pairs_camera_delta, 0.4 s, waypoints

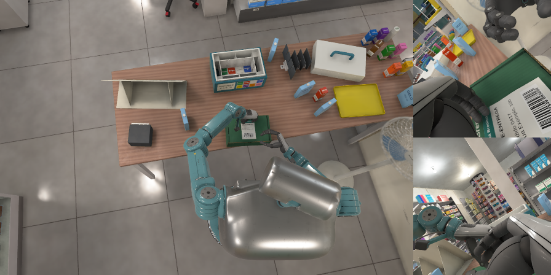R 293 6 1395, -99 -7 15, 8 -99 7, 24, tips 15 27 125, 21 66 125, 4 67 125. L 233 -91 1499, 1 29 96, -96 28 -8, 35, tips 15 -21 124, 21 -71 125, 4 -71 125. Base. Camera 2278, 0 -30 -96

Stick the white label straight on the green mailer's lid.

R: position x=+17 y=+8 z=-12 rotation rx=+0.0 ry=-0.2 rz=+0.0 grip=-1 thumb thumb_x=+0 thumb_y=-1 thumb_z=+0 index index_x=+0 index_y=+0 index_z=+0 middle middle_x=+0 middle_y=+0 middle_z=+0 | L: position x=-2 y=+3 z=+6 rotation rx=-0.3 ry=-0.4 rz=+0.2 grip=-2 thumb thumb_x=-2 thumb_y=-3 thumb_z=+0 index index_x=+0 index_y=+0 index_z=+0 middle middle_x=+1 middle_y=-3 middle_z=+2 | base forward=+0 left=+0 turn_left=+0.0
